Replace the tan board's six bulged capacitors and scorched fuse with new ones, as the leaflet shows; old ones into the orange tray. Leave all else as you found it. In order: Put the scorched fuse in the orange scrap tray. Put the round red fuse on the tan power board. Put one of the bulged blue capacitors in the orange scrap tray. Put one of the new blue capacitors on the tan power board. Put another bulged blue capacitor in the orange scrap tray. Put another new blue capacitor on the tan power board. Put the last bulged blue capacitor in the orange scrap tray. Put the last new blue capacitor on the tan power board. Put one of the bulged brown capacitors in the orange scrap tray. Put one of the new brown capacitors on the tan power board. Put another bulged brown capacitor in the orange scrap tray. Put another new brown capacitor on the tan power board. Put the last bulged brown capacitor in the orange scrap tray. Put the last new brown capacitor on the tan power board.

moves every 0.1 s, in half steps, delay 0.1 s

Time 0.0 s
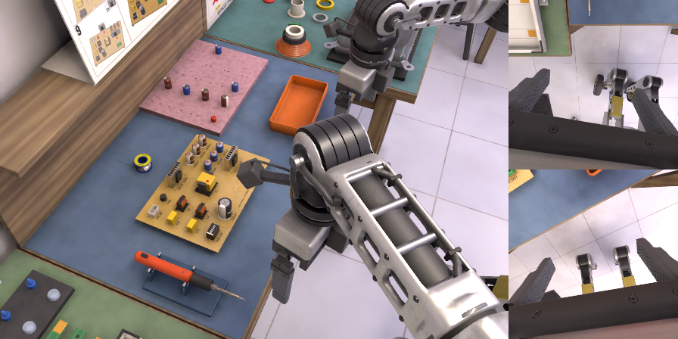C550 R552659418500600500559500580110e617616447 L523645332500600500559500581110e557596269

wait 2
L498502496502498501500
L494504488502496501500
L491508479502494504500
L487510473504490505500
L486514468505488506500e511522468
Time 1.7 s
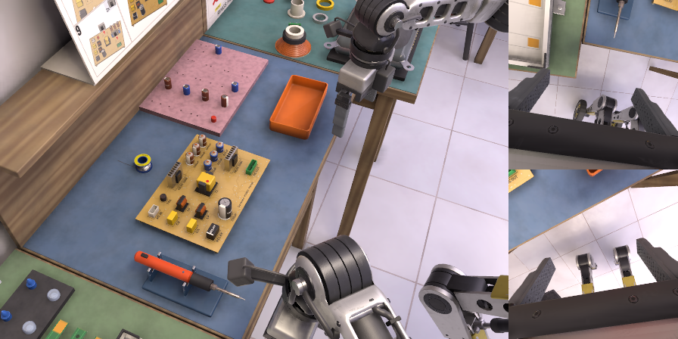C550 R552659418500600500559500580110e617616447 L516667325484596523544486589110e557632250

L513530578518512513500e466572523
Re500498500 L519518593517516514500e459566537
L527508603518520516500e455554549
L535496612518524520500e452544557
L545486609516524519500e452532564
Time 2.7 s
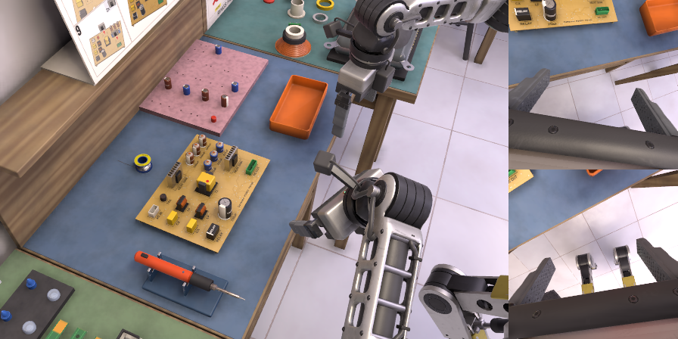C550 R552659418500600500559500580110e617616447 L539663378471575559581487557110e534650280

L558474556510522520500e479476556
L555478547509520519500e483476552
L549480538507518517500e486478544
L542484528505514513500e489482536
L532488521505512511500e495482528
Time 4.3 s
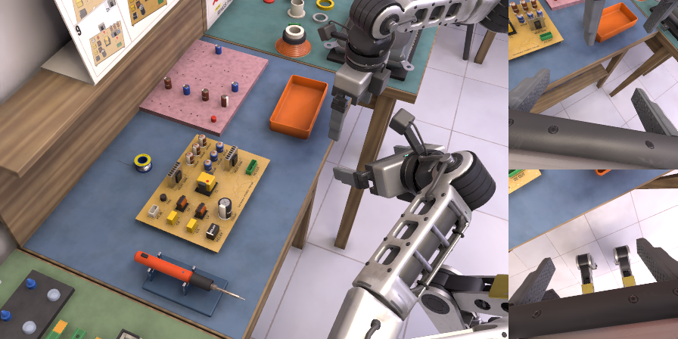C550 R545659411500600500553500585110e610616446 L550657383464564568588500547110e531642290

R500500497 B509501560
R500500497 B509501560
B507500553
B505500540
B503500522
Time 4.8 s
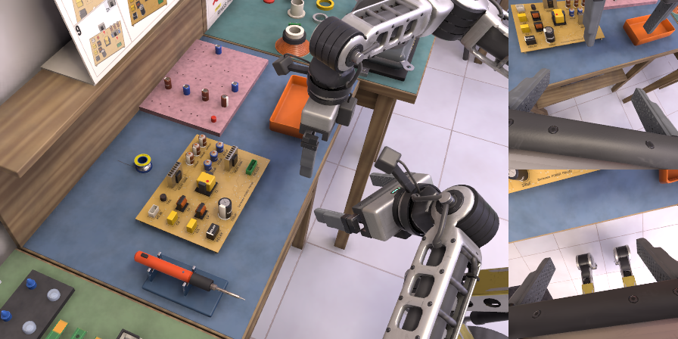C550 R532659393500600500536500593110e587616439 L542657367453564560579500562110e541642270

R500500503 B505500508
L500500503 B513500507
B527501515
L497502500 B541501524
B551501531
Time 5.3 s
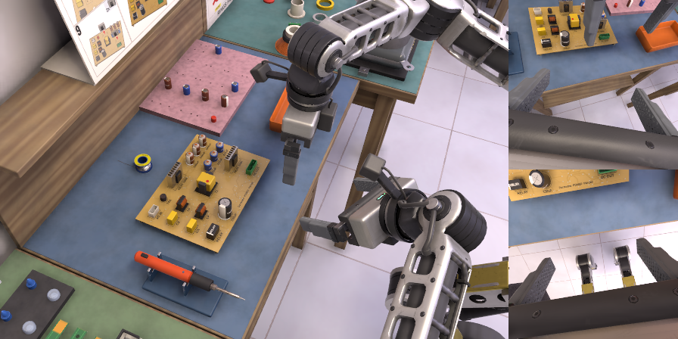C550 R519659391500600500531500595110e572616439 L531657365449564558575500566110e535642268

B557502535
B560502537
B559502536
B554502533
L501500498 B545501528
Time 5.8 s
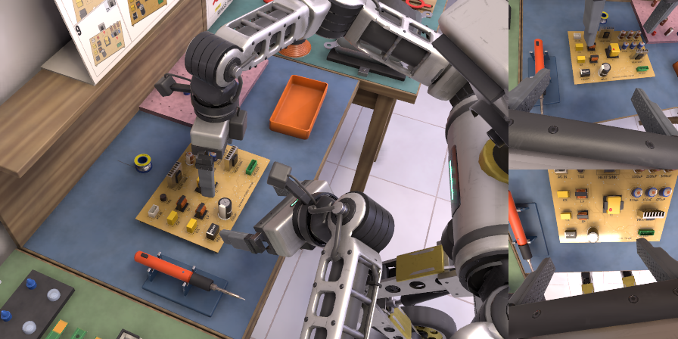C550 R482659383500600500517500599110e530616439 L497657359442564550565500576110e517642264

B534501521
B520500513
L502498501
hold
hold
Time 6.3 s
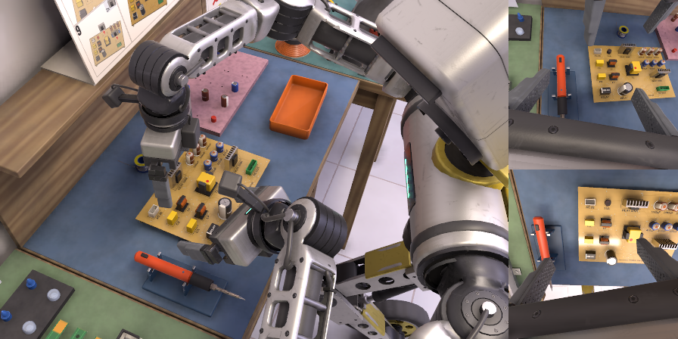C550 R474659381500600500514500599110e517616437 L490657357440564548562500578110e511642262

hold
hold
hold
R498504503500512500460 L502506518500500500460
R495510506500526500460 L502514538500500500460
R491518509500542500460 L504522557500500500460
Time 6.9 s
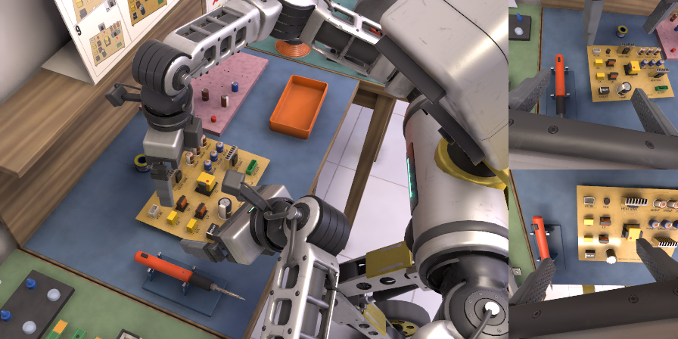C550 R474660381500600500523500597070e517617438 L490658361440564548562500578070e508643267

R489522512500556500460 L504524570500500500460
R488524513500562500468 L505526575500500500460
R489524515500562500500 L507528576500500500470
R488524513500562500500 L505528575
R488524513500562500500 L505526575500502500500e481508578
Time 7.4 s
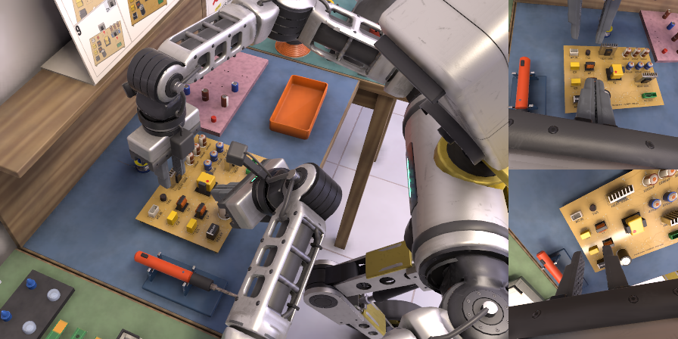C550 R471666384500600500567500574026e517619439 L491665379440564548562500578000e498647289

R488526513500564500500 L505526575e487506577
R488526513500564500500 L506528573e492512576
R488524513500562500500 L506534561e497516559
R488524513499562502500 L503536544
R491524513499562502500 L501534523
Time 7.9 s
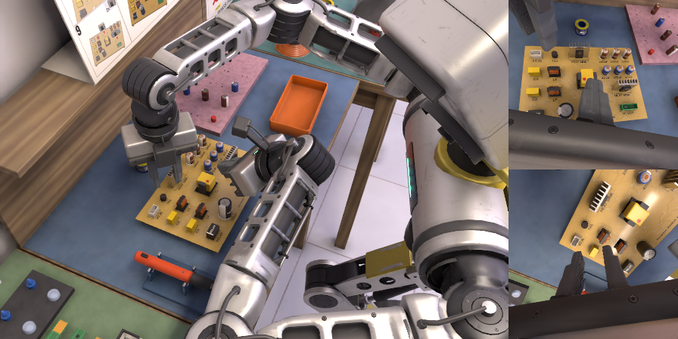C550 R467673388500600500597500524026e517621441 L492673398440565548563500578000e496650307

R489524515500562500500 L501532508
R488524513500562500500 L502520501
R489522512500558500500e498500499
R491518509500544500500 L500500500
R495510504500528500500
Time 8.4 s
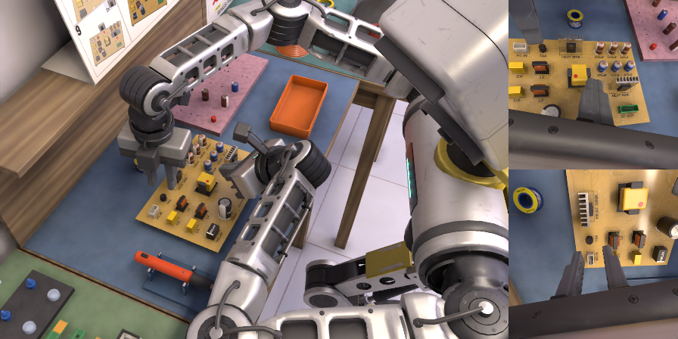C550 R464679392500600500595500468026e517622441 L492678400441564548563500578000e497653308

R498506503500514500500
hold
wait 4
R501500498
hold
hold
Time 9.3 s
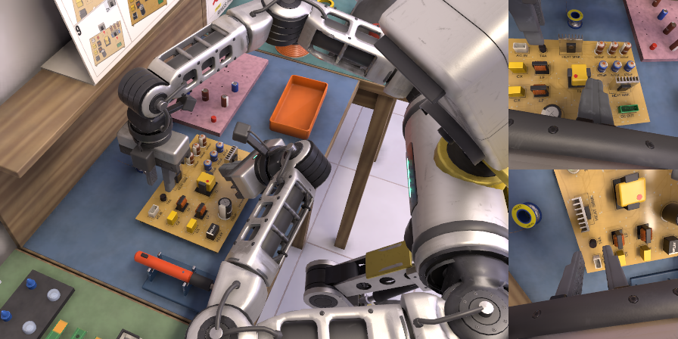C550 R464680392500600500591500459026e517622441 L492678400441564548563500578000e497653307

hold
R500520500 L498514499
R500538500 L497528498
R499546502 L497538498
R497540500 L500540500
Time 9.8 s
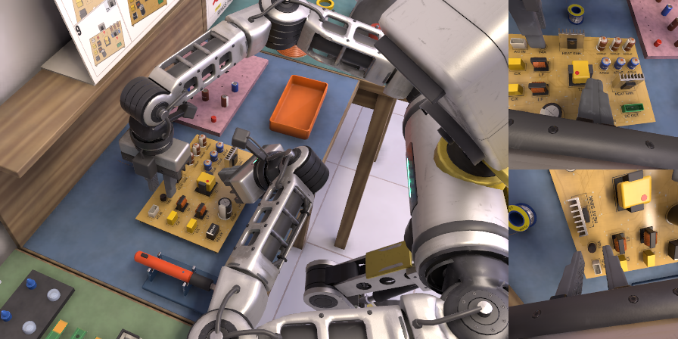C550 R464687392500600500591500459026e516625442 L492683399441564548563500578000e497656306

R500524500 L500538500
L500528500
R500500500 L501520498
L501516498e501502498
L501518498
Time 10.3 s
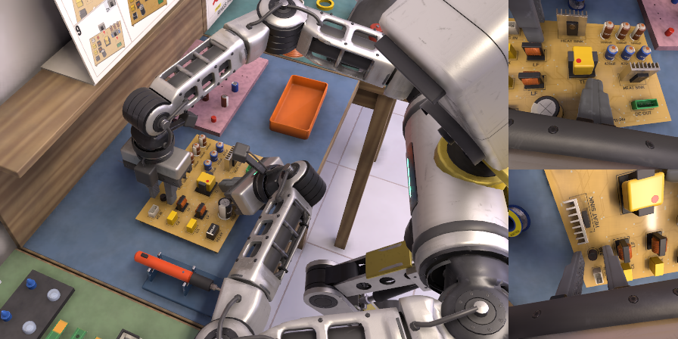C550 R464690392500600500591500459026e516627442 L492690400440564549563499578000e498659306

L502522497
L502524497
hold
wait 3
R497502500
hold
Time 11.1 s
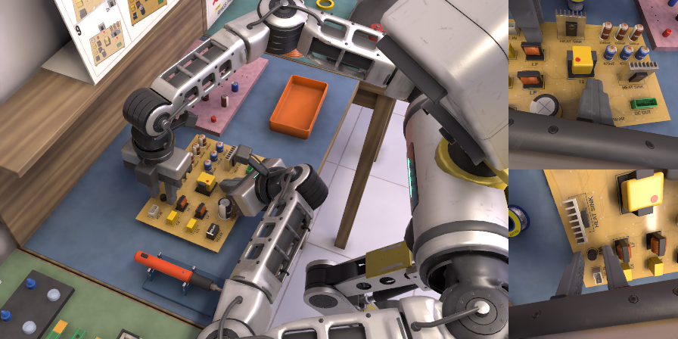C550 R464690392500600500591500459026e516627442 L492690400439562550563499578000e498660305

hold
hold
R499500502500500500474
hold
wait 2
R499494502
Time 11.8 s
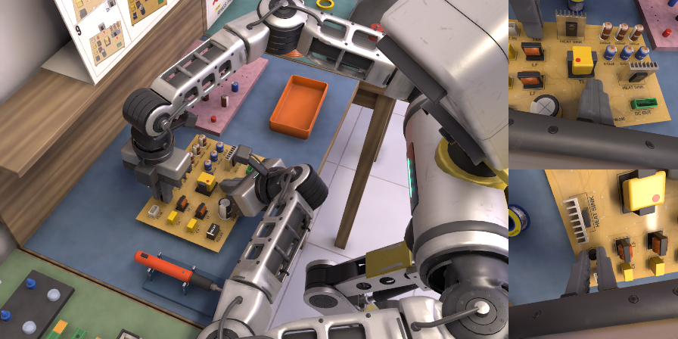C550 R464690392500600500591500460010e516627442 L492690400439562550563499578000e498660305

R499484502
R499468502
R499456502
R510454510
R529466525
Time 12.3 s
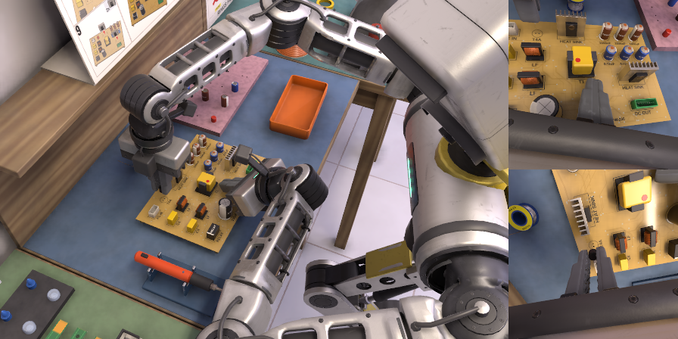C550 R465681393500600500591500459010e517623443 L492690400439562550563499578000e498660305

R551484546
R568496563
R578502573
R583506577
R583506577e572496581
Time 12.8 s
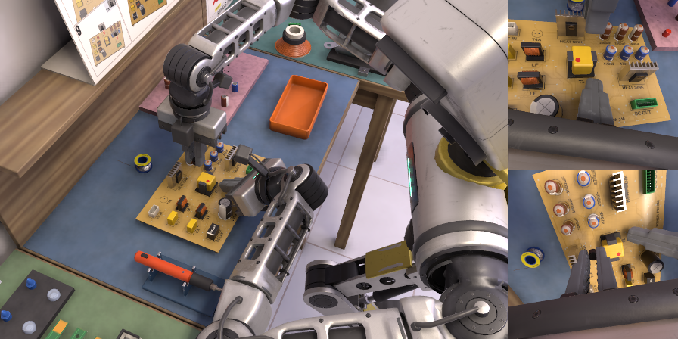C550 R485679412499600500591501459010e530621465 L492690400439562550563499578000e498660305

R583506577
R582506574501498498500
R584506575
R583504577
R583506577
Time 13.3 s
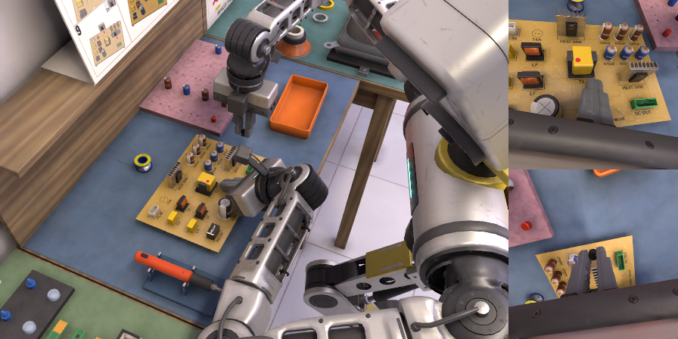C550 R506680430499600500592501460010e554624484 L492690400439562550563499578000e498660305

R580506574
R576506569
R559508555
R535514533
R516514516
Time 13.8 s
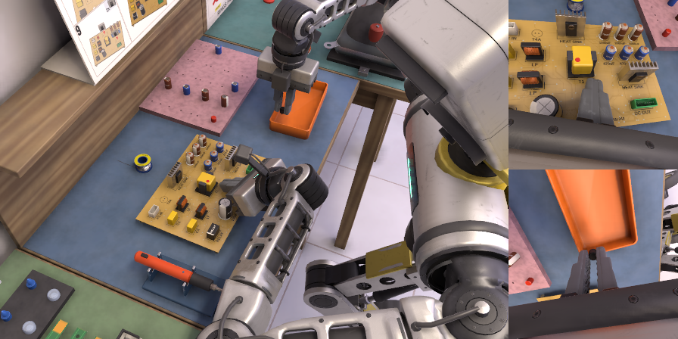C550 R523682446499600500592501460010e578633492 L492690400439562550563499578000e498660305

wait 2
R499502502
hold
R499512502 L500522497
R502526501 L500516497
R504536501 L498514499
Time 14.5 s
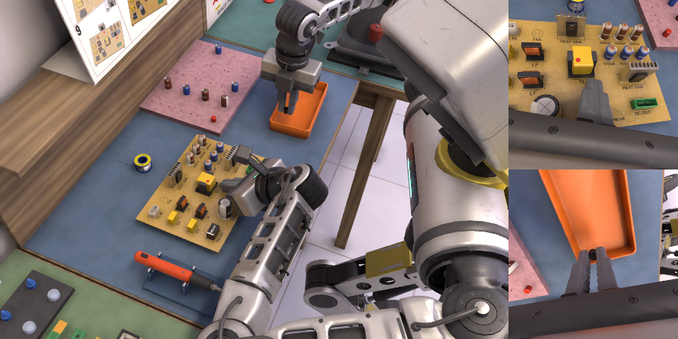C550 R524684446500600500592500460010e579634493 L492690400439562550563499578000e498659305

R504538501
R503528500500498500500
R501514498
L500514497497500498500
hold
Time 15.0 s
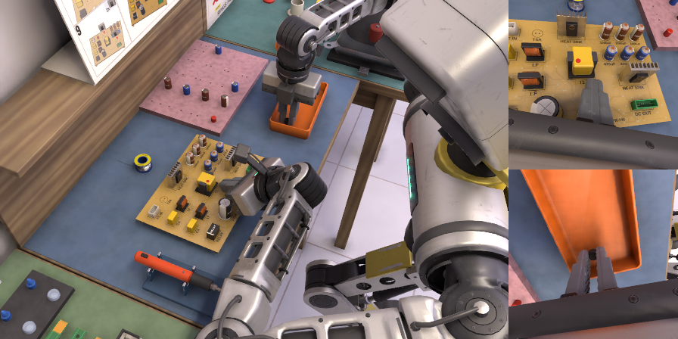C550 R525691446500600500592500461010e580636493 L492690400440563549563500578000e498659306

hold
R499500502500500500516
hold
hold
hold
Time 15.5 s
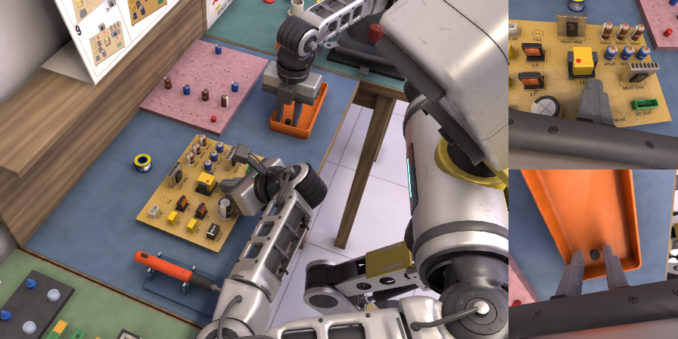C550 R525691446500600500592501461026e580636493 L492690400440563549563500578000e498659306

R498490499
R500472500
R492460501
R476458500
R451470499e454472492
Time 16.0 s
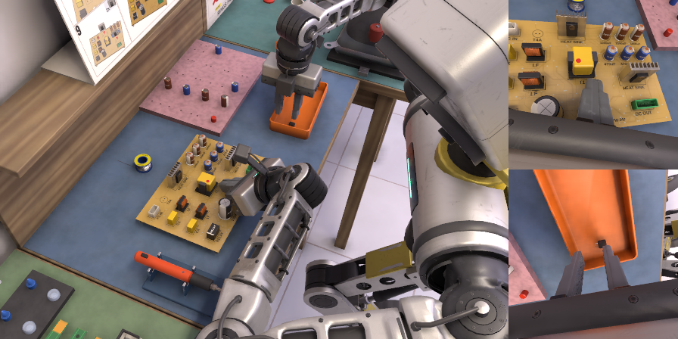C550 R521683446499600500592501461026e578634492 L492690400440563549563500578000e498659306

R426490501e438468487
R408504501e425472481
R400508502e421478476
R398506501
R401508500
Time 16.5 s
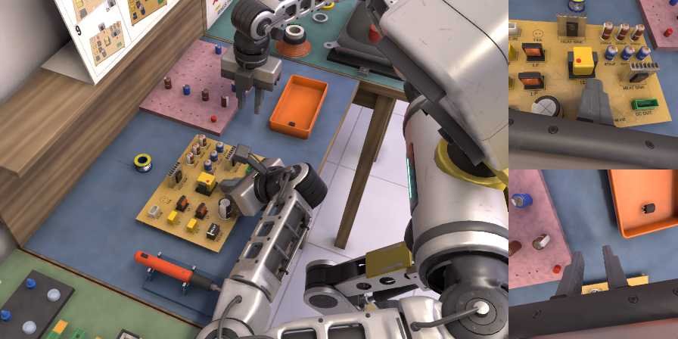C550 R496683446500600500592500461026e558627487 L492690400440563549563500578000e498659306

R416506501
R440504501
R466504500
R484504501
R496502502500500500500
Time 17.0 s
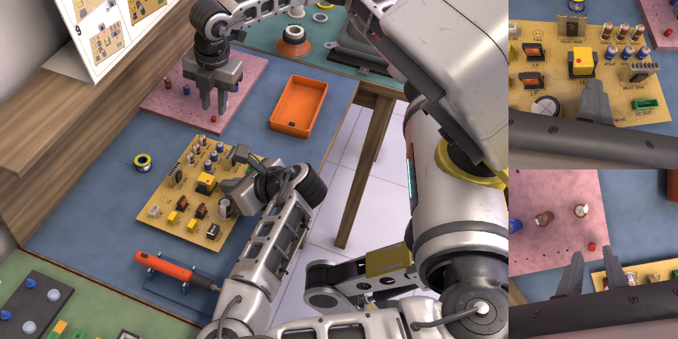C550 R485684446500600500592500461026e548626481 L492690400440563549563500578000e498659306

hold
hold
R498516499
R498530499
R500534500
R499528502
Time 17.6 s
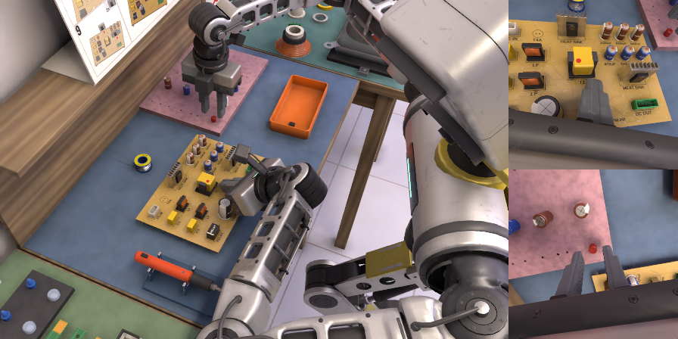C550 R485688446500600500592500461026e547628481 L492690400440563549563500578000e498659306

R499518502
R498508499500500500474
R498502499
hold
hold
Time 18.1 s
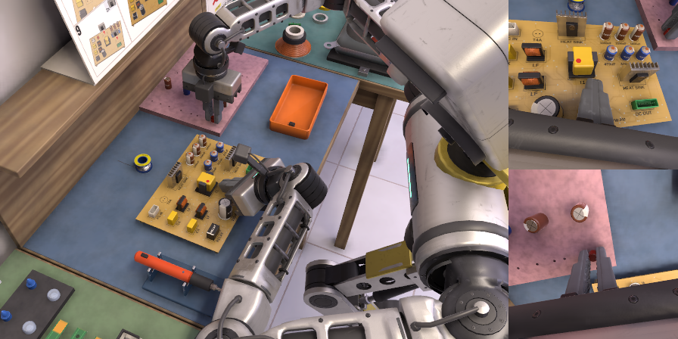C550 R485691446500600500592500461010e547629481 L492690400440563549563500578000e498659306

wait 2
R500488500500500500507
R500472500
R498452499500498500500e502476497
R496444492500492500507
R488458472500478500500
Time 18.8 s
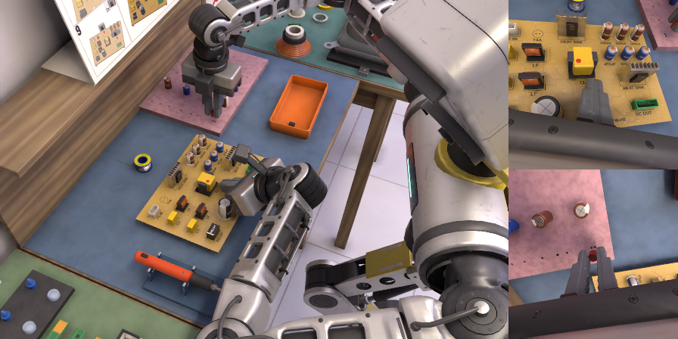C550 R485683446500600500593500462011e547625481 L492690400440563549563500578000e498659306

R481478452500462500500
R473492434501446498500
R469498426500438500500
R467502422498436499500
R468502421498436499500
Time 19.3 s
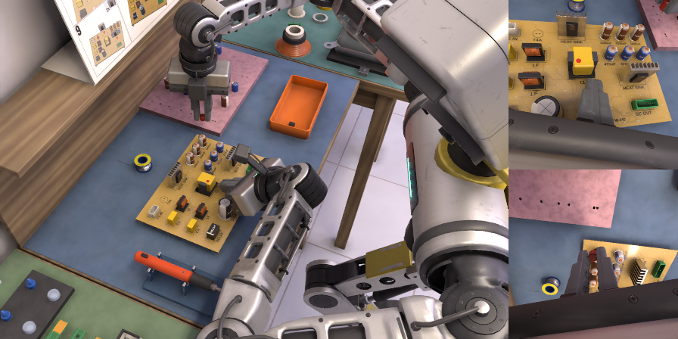C550 R478678430500600500600500506011e535623471 L492690400440563549563500578000e498659306

R468502421500434500500e451494445
R468502421499434502500
R467500422499436502500
R467502422500436500500
R468502421500436500500
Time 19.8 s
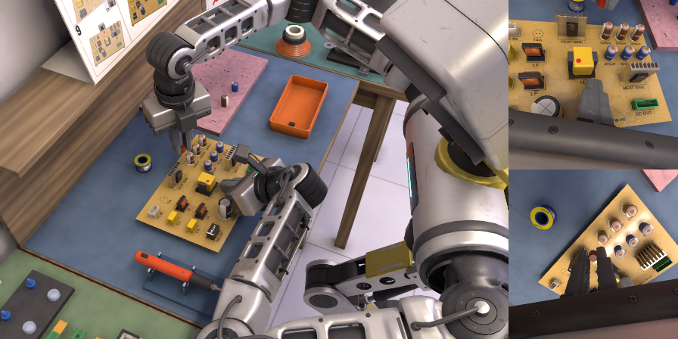C550 R470678408500600500578500563011e522623454 L492690400440563549563500578000e498659306

R470504425499438502500
R476514441499450502500
R483526458500464500500
R489534477500480500500
R496536492
